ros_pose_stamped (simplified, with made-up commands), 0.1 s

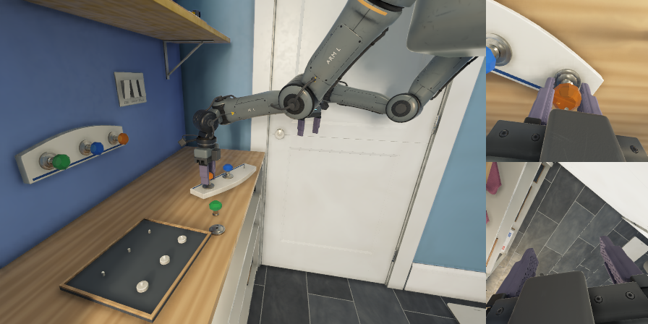R 543 -155 158, 0 0 -100, 0 -100 0, 94. L 528 380 53, 0 0 -100, -58 81 0, 37. Base. Camera -170 708 405, 77 -53 -35, -56 -83 2
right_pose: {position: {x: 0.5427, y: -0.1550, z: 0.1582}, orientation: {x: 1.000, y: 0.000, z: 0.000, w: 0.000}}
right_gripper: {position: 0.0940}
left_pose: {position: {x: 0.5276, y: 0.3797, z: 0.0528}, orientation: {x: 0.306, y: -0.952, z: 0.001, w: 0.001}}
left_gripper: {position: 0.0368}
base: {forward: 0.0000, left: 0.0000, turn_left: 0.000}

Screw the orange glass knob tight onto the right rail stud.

right_pose: {position: {x: 0.5424, y: -0.1551, z: 0.1580}, orientation: {x: 1.000, y: 0.000, z: 0.000, w: 0.000}}
left_pose: {position: {x: 0.5266, y: 0.3803, z: 0.0502}, orientation: {x: 0.085, y: -0.996, z: 0.000, w: 0.000}}
left_gripper: {position: 0.0278}
base: {forward: 0.0001, left: -0.0001, turn_left: 0.000}
